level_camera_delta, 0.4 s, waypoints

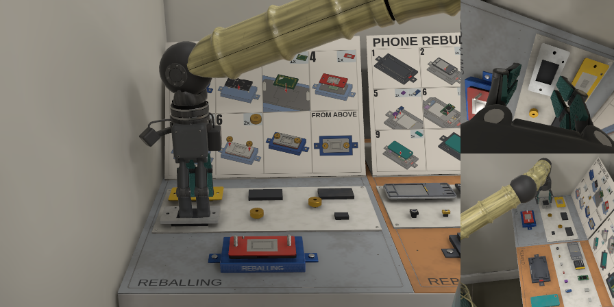R -78 436 880, 1 100 -1, 5 1 100, 69. Camera 487, -2 37 93, 100 4 0

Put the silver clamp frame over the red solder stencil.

R485501515501500501500
